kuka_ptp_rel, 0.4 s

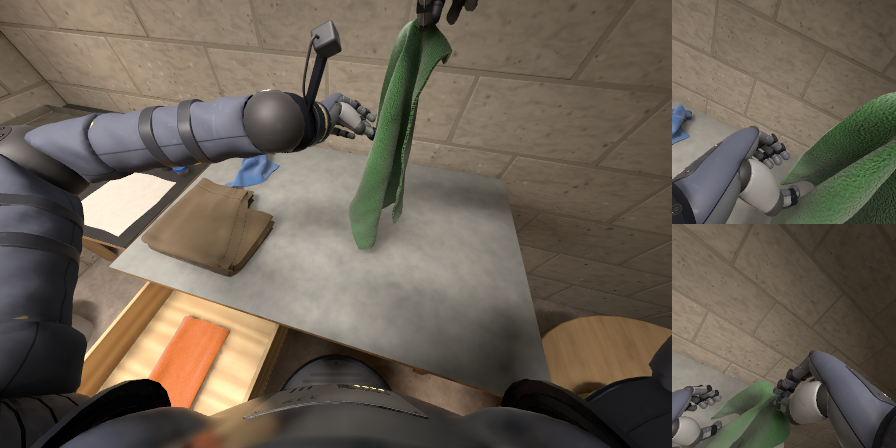R joints 140 25 -92 103 82 -109 93, 483 -109 1310, 30 -15 -94, 84 -43 33, 0, tips 16 39 124, 22 52 126, 8 49 126, -13 48 121, -28 49 110. L joints 93 32 -83 119 39 -59 137, 536 -71 1137, 21 -84 -50, -97 -24 0, 38, tips 15 -20 124, 21 -73 125, 4 -73 125, -12 -74 121, -28 -76 109. Torso joints 664. Base. Head 0 53. Camera 125 0 1368, 61 0 -80, 0 -100 0

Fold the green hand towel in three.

R: PTP_REL {A1 0.05, A2 0.01, A3 0.03, A4 -0.11, A5 0.02, A6 -0.01, A7 -0.12}
L: PTP_REL {A1 0.50, A2 -0.92, A3 -0.98, A4 -0.52, A5 -0.60, A6 0.14, A7 1.02}
L: GRIP(37.7)
SET_torso({t1 -0.8})
